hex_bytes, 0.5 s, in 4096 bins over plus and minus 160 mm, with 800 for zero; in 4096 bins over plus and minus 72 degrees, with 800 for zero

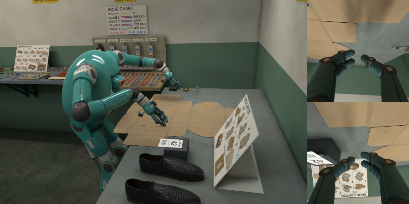R 22 626 1256, 65 75 -13, 22 -1 98, 13, tips 0 -16 146, 12 14 147, -12 14 147. L 163 620 1850, 64 75 -16, 23 1 97, 13, tips 0 15 145, 12 -15 147, -12 -14 146. Base. Camera 735, -2 37 93, 100 6 0

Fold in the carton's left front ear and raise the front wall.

81E8018168028077FEE5780080080080080080080080080081F7FF8158028067FDE47800800800800800800800800800800800800
